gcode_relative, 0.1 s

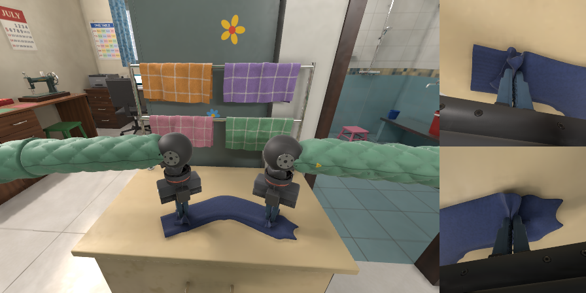R 542 -101 820, 0 1 -100, -38 -92 -1, 4. L 527 158 821, 0 0 -100, 53 -85 0, 4. Base. Head 6 26. Camera 152 10 1233, 89 9 -44, 10 -99 0

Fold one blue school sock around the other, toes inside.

T1 G91 G1 X-1.9 Y-0.3 Z1.0 A0.0 B0.0 C0.0 S3.9
T2 G91 G1 X-0.9 Y-1.0 Z1.0 A0.0 B0.0 C0.0 S0.0
